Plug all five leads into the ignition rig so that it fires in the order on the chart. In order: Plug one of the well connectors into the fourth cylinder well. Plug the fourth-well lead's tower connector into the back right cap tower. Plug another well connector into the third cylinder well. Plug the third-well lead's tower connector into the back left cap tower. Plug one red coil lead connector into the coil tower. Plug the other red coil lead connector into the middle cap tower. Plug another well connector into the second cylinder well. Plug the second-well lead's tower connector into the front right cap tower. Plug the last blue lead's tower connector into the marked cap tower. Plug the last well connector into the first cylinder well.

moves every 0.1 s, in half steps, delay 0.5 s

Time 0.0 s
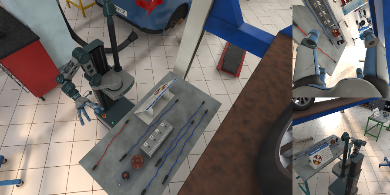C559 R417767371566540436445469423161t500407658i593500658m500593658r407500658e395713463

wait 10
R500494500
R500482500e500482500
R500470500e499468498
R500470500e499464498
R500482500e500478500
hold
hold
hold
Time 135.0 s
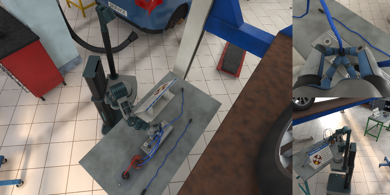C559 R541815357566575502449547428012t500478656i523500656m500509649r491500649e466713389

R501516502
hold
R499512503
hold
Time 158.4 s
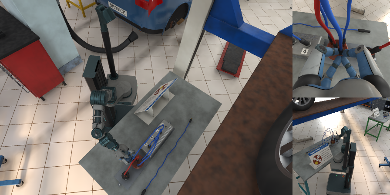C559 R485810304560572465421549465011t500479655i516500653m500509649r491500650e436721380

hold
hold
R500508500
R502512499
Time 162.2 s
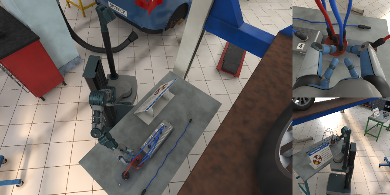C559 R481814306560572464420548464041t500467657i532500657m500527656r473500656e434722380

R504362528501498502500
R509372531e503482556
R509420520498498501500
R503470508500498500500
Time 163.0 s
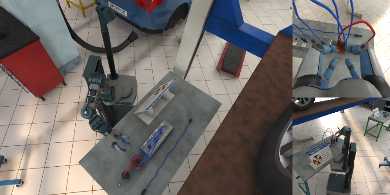C559 R475770318559572464420547464044t500468657i531500657m500531657r469500657e432709406

R568420582490480512500
R575440586490478514500
R580458586489476517500
R585470589489472517500
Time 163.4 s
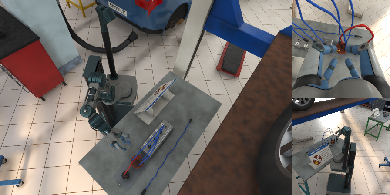C559 R476768319559572464420547463044t500468657i531500657m500531657r469500657e432709407

R589478589488470515500
R588486585488470515500e500508534
R590494585491470516500
R592498584491470516500
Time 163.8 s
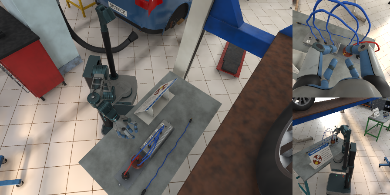C559 R490754336557575467422536448044t500468657i531500657m500531657r469500657e436706420

R595502581490470514500
R594506579490468512500
R593510577491468512500
R595514574491468512500
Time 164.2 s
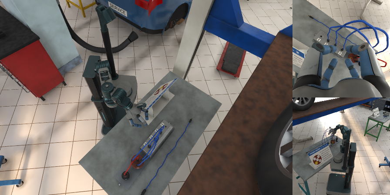C559 R508750355554579472432522430044t500468657i531500657m500531657r469500657e438708430

R596516572491466510500
R595520570490464508500
R595524564491462505500
R595528557491460505500
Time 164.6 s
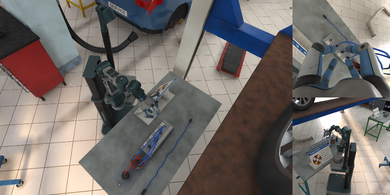C559 R528750372552583478448510415044t500468657i531500657m500531657r469500657e440710430

R593534552491458503500
R592538548491458499500
R589544540492458496500
R586550533492456494500
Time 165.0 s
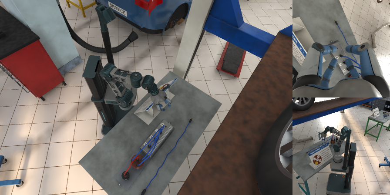C559 R548754387551585486471501404044t500468657i531500657m500531657r469500657e448711425

R585556523491454493500
R581560513492454488500
R575566503493454486500
R569572497492454484500
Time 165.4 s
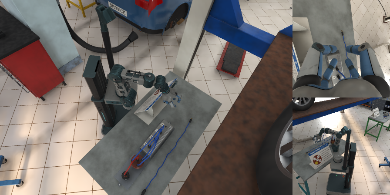C559 R568762398552586496501494400044t500468657i531500657m500531657r469500657e463708420

R564576488491456482500
R561580480491456480500e577530443
R559582475492456477500
R556582472492458477500
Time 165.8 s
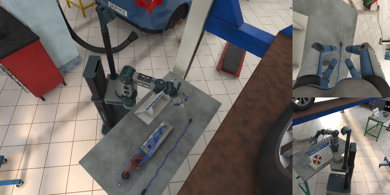C559 R586774403555583508534487407044t500468657i531500657m500531657r469500657e480706415

R557582469491460476500
R559582468491460474500
R556580467491462474500
R552578468491466474500
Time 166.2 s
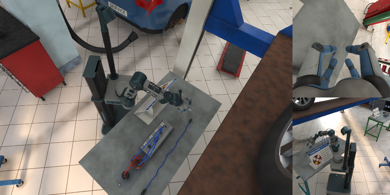C559 R600791402559577522560475424044t500468657i531500657m500531657r469500657e497710406

R543572472491470476500
R530564477493476479500
R503550486495488487500
R483534495
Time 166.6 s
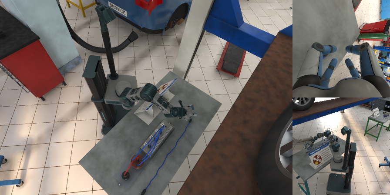C559 R613808397563569536575459447044t500468657i531500657m500531657r469500657e515723393

R481516500
R491506499500500500500
hold
hold
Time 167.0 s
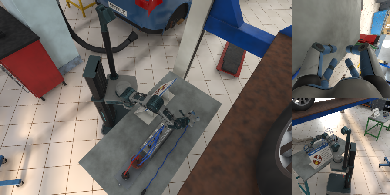C559 R621822392564562545577445466044t500468657i531500657m500531657r469500657e527742382

hold
hold
R499508498500502500500
R499520498
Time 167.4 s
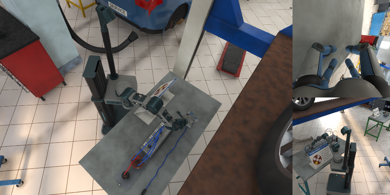C559 R618826392565562545576444467044t500468657i531500657m500531657r469500657e526744381

R499528498503502501500
R501532497
R502528499500500500500
R501522502
R499512503
hold
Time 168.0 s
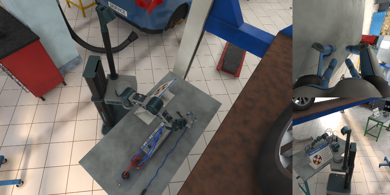C559 R618828392565562544576444466044t500468657i531500657m500531657r469500657e527745380

R500504500
hold
Rt500505500i494500500m500495500r504500500
R500506500t500511500i488500500m500489500r511500500
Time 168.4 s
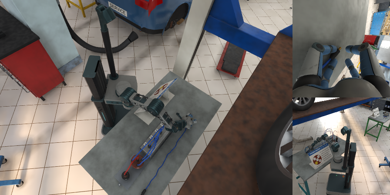C559 R618833392565561545576445466043t500469657i531500657m500531657r469500657e528749379

R500508500t500511500i488500500m500489500
R500506500t500502500i498500500m500498500r502500500
R500506500t500507495i488500493m500488493r513500493
R501508502t500518488i474500482m500474483r528500482
Rt500524484i466500474m500466475r536500474
R498504501i477500482m500477482
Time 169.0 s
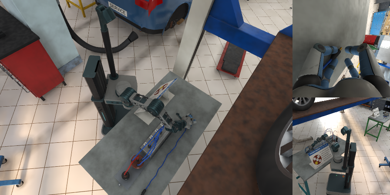C559 R618834392565561544576445465033t500475657i526500658m500527657r474500657e529749379

R500504500t500522487m500479485r533500477
Ri480500485m500480485
hold
hold
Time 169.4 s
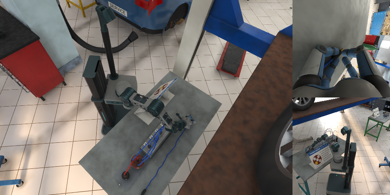C559 R618835391565561544576445466014t500479656i511500651m500511651r479500656e529750379

R500502500t500511494i489500493m500489493r518500490
R500500500t500500499i500500499m500500501r501500500
R500496500t500498500i502500500m500502500r498500500
R500494500t500497500i503500500m500503500r496500500
R500492500t500495500i509500502m500509501r494500500
R500486500t500492502i514500505m500513505r493500501
R500480500494496496500t500492502i515500505m500514505r493500501
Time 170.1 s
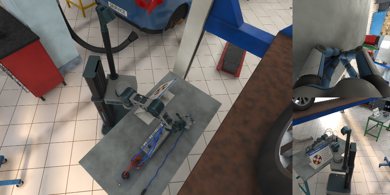C559 R618835392565561544576445466012t500479655i509500650m500510650r479500655e529750379

R500476500488488490500t500497502i511500505m500511505r496500502
R500474500474474482500i507500503m500507503
R499474498458460472500i504500502m500504502e483500500
R500478500449452465500i503500501m500503501
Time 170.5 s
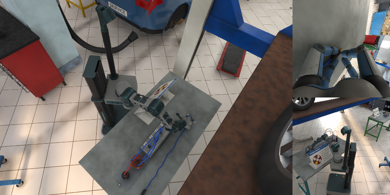C559 R618834392565562544576445466024t500473655i516500651m500516651r474500656e529749379

R498484501444446463500
R501490502442444461500
R502494499441444460500
R500496500443446459500
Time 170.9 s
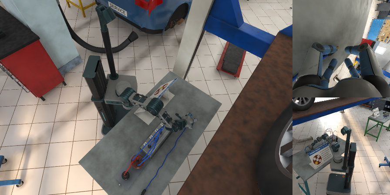C559 R618829391565561545573434484042t500469657i529500657m500529657r468500657e527747380

R500500500443446461500
R500500500449452465500
R500500500458460471500
R498500501475476483500
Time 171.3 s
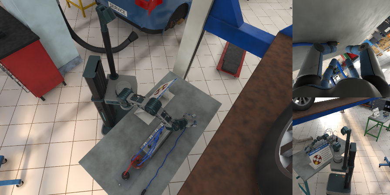C559 R618826392565562545547421540043t500469658i531500657m500531658r468500658e524747380

R500500500
hold
hold
R500510500500492500500
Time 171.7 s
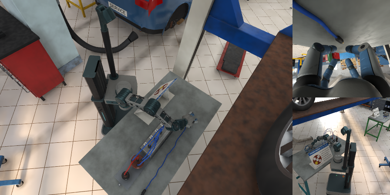C559 R618826392565561545504438578044t500469658i531500657m500531658r468500658e522749380

R499520498499486498500
R499530498499490498500
R497532499
R499528503
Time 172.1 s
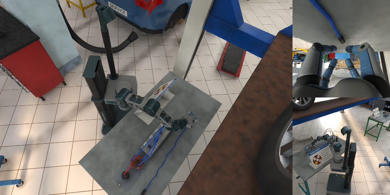C559 R618826392565562545496444583044t500469658i531500657m500531658r468500658e522750380

R500522500
R502512499
Rt500499500
R500504500
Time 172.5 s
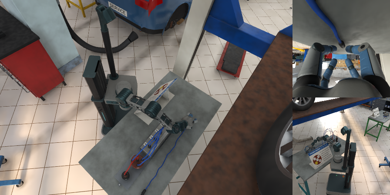C559 R618830391562561549490444582044t500469658i531500657m500531658r468500658e524754378

Ri502500501
Rt500504501i496500501m500494500r506500500
R500506500t500511501i490500501m500488500r512500500
R500508500t500511500i489500500m500488500r513500500
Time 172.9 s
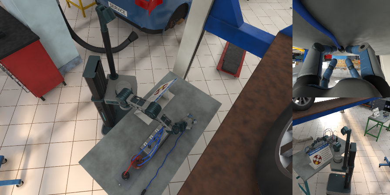C559 R618834392562561549490444583042t500470657i530500657m500531658r468500658e525757377

R500506500t500505498i493500497m500492497r508500497
R500506500t500510493i483500490m500484490r516500490
R500508500t500518488i472500482m500475483r525500483
Rt500523486i466500477m500472480r528500480
R500504500t500524486i464500475m500477483r523500483
R500504500i464500475r523500483
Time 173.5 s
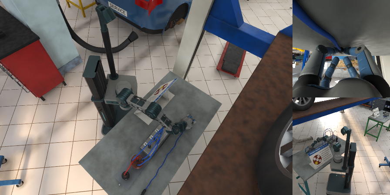C559 R618834391562561549490444582024t500478658i522500658m500521658r480500658e525758377

hold
hold
R503488503
R507472508
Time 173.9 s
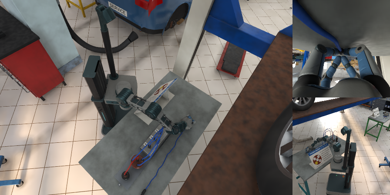C559 R618835392562561549490444582010t500480655i520500655m500509650r491500650e525758377

R509454514t500521488i467500478m500480486r520500486
R511442513t500516492i474500485m500487492r513500492
R513424512t500510495i482500490m500494497r506500497e490464514
R514406516t500509496i485500492m500497498r503500498
R514388514499500498500
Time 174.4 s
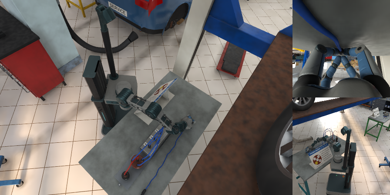C559 R618834392562561549490444583010t500480655i520500655m500509650r491500650e525758377

R517378513499502498500t500511495i482500490m500494496r506500496
R523374505495508498500t500510496i484499492m500495497r505500497
R528376501492512494500t500511495i482499490m500493496r507500496
R528378501491514493500t500514494i478499488m500490494r510500494
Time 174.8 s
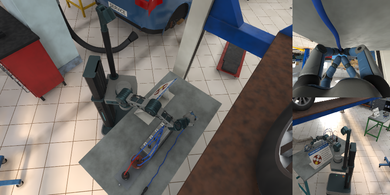C559 R621820395562561549490444583012t500479655i520500656m500510651r490500651e524751380

R525380499492516490500t500513494i479499489m500491495
R520380503493516487500t500509496i484499492m500496498r504500498e473460531
R515380507495516485500i484499492
R508378510494516483500i484499492
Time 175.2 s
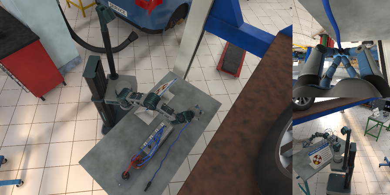C559 R625794396565561544493447584013t500479656i520500656m500510651r490500651e521738385

R503378514496514482500i484499492
R495380517500514481500i484499492r505500497
R492382518501514480500i484499492
R483384519501512478500
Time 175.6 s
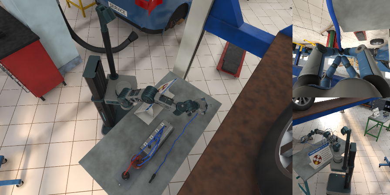C559 R630769396574558533498452588012t500479656i520500656m500510651r490500651e517728391

R478384523503510478500
R471388521505510477500
R467388520506508476500i484499491e448482516
R463392522508506476500i484499491
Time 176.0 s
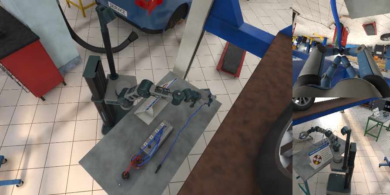C559 R630743399584548524502453588013t500479656i520500656m500510651r490500651e510720398

R459392521508506474500i484499491
R453396523510504473500i484499492
R449400523512504474500i484499492
R444402520512502474500i484499492
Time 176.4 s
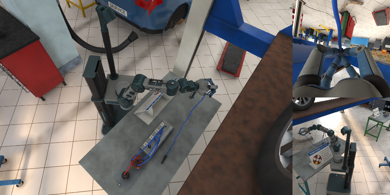C559 R626718403593533518501451587013t500479656i520500656m500510651r490500651e500713404

R439406520512502474500t500511495i482499490m500493496r507500496
R435410519514500474500t500514493i477499487m500489493r511500493
R430412519516498473500t500517491i474499484m500486490r514500490
R428416517516498473500t500519490i470499481m500483488r518500488
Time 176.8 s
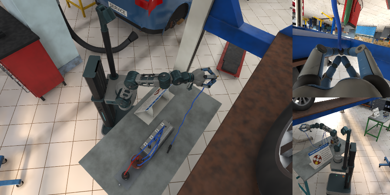C559 R616695408598514516494445583013t500479656i520500656m500510651r490500651e488709407

R426420518516498473500t500521488i467499477m500480485r520500485
R424426519517496475500t500524486i464499474m500477483r523500482
R426432518515496478500i464499474
R439446524511496483500t500523487i464498474
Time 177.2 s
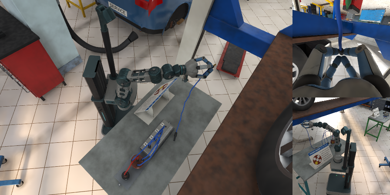C559 R603675412599494516484439578012t500479656i520500656m500510651r490500651e476707410

R456458531507498489500i464498474
R473468531504498494500t500518491i470498481m500484489r517500489
R485474522t500513494i478498487m500491494r509500494
R491484512t500508497i485498492m500497499r503500499
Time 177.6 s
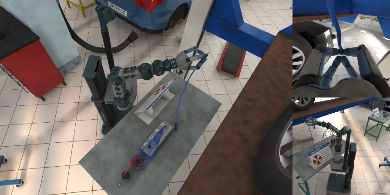C559 R587657416595473516470434569010t500480655i519500655m500509650r491500650e463706413

R498494505t500510496i482498491m500495497r505500497
Rt500514493i478498488m500490494r510500494
Rt500517491i474498484m500486490r514500490
Rt500520489i471498481m500483488r518500488
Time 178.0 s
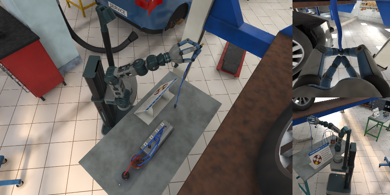C559 R578649422593466516464433566011t500479655i519500655m500509650r491500650e456707414

Rt500522488i468498478m500480485r520500485
Rt500524486i465498474m500477483r523500482
Ri465498475
Ri465498475
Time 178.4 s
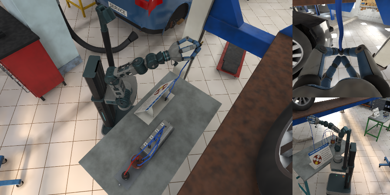C559 R577647423593466516464433565012t500479656i520500655m500510651r490500651e456707414

Ri465498475
Ri465498475
Ri465497475
Ri465497475
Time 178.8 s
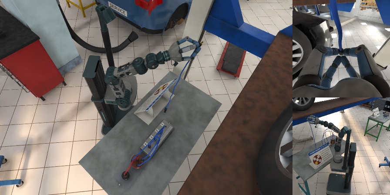C559 R577647423593466516464433566011t500479655i519500655m500509650r491500650e456707414

Ri465497475
Ri465497475
Rt499524486i465497475
Rt499524486i465497475
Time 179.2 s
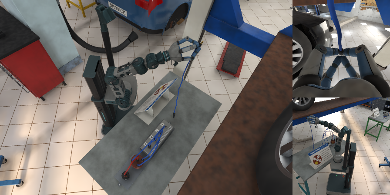C559 R577647423593466516464433566010t500479655i519500655m500508650r491500650e456707414

Rt499524486i465497475
Rt499524486i465497475
Rt499524486i465497475
Rt499524486i465497475
